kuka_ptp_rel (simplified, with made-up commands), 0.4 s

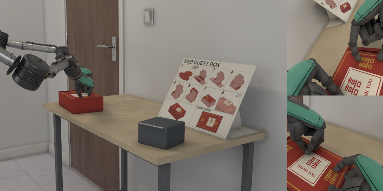R joints 61 13 -73 85 37 -51 60, 520 153 830, -10 41 -91, 95 32 4, 9, tips 17 46 122, 21 93 125, 7 45 63, -10 43 56, -21 41 51. L joints 56 64 -61 97 74 -43 0, 558 264 834, 4 -6 -100, -88 48 -6, 0, tips 7 -38 123, 20 -38 121, 7 -48 124, -10 -42 59, -21 -40 54. Torso joints 240. Base. Camera 222 -1541 1146, 33 93 -18, 94 -33 1

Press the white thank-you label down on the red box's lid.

R: PTP_REL {A1 -0.04, A2 0.02, A3 -0.02, A4 0.15, A5 -0.14, A6 -0.07, A7 0.12}
R: GRIP(11.3)
L: PTP_REL {A1 1.12, A2 -0.17, A3 -2.24, A4 3.78, A5 -4.55, A6 -0.09, A7 6.43}
L: GRIP(0.2)
L: SET_thumb({thumb_x 0.5, thumb_y -1.0, thumb_z 0.4})
L: SET_ring({ring_x 0.1, ring_y -0.3, ring_z -2.0})
L: SET_little({little_x 0.2, little_y -0.3, little_z -1.0})
